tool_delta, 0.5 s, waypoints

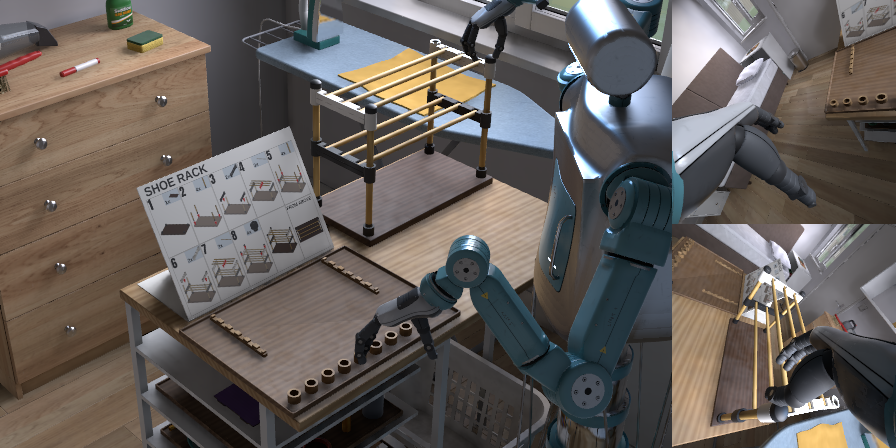R 356 986 2393, 1 100 1, -99 1 -17, 38, tips 15 21 125, 24 73 125, 7 73 125. L 105 1128 1431, 0 100 0, 100 0 1, 96, tips 15 12 123, 21 -106 124, 4 -106 125. Base. Camera 1362, 0 52 85, 100 0 0

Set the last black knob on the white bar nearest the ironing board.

R626612595499501500501t500500500i500500500m500500500 L500500500 B500500500
